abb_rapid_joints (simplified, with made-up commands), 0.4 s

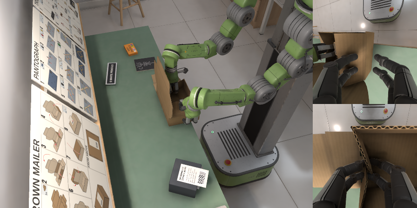R joints -13 8 10 90 129 136 51, 481 -101 812, 1 1 -100, -1 100 1, 0, tips 18 3 141, 18 17 141, -18 6 139, -18 -8 142. L joints 7 -8 44 75 150 146 35, 478 132 893, 0 -45 -89, 1 89 -45, 38, tips 18 29 146, 18 -24 146, -18 -25 146, -18 29 147. Torso joints 734. Base. Camera 823 894 1919, -17 -63 -76, -96 27 -1
T_ROB_R: MoveAbsJ [-13.2,7.9,10.1,89.6,129.0,136.4,51.3], v10, fine, tool0;
T_ROB_R: g_MoveTo 0.0;
T_ROB_R: Set_thumb [18.2,3.5,140.8];
T_ROB_R: Set_index [18.4,17.4,141.3];
T_ROB_R: Set_middle [-18.4,6.5,139.4];
T_ROB_R: Set_ring [-18.4,-8.1,141.5];
T_ROB_L: MoveAbsJ [6.6,-8.2,44.2,75.4,150.0,146.2,35.0], v10, fine, tool0;
T_ROB_L: g_MoveTo 37.9;
T_ROB_L: Set_thumb [18.3,29.4,146.3];
T_ROB_L: Set_index [18.4,-24.5,145.8];
T_ROB_L: Set_middle [-18.4,-25.1,145.8];
T_ROB_L: Set_ring [-18.4,28.7,146.5];
Set_torso [734.3];
Set_base [0.0,0.0,0.0];

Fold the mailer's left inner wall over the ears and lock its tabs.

T_ROB_R: MoveAbsJ [-13.4,7.4,10.2,89.6,128.3,136.9,51.3], v10, fine, tool0;
T_ROB_R: Set_thumb [18.4,11.0,137.0];
T_ROB_R: Set_index [18.4,10.1,140.8];
T_ROB_R: Set_middle [-18.4,-1.0,137.5];
T_ROB_R: Set_ring [-18.4,-1.7,139.8];
T_ROB_L: MoveAbsJ [3.9,-6.8,39.5,76.5,155.1,140.2,41.2], v80, fine, tool0;
T_ROB_L: g_MoveTo 45.3;
T_ROB_L: Set_thumb [18.3,29.3,146.3];
T_ROB_L: Set_index [18.4,-31.6,146.5];
T_ROB_L: Set_middle [-18.4,-31.2,146.6];
T_ROB_L: Set_ring [-18.4,28.6,146.5];
Set_torso [733.3];
Set_base [0.0,-0.2,0.0];
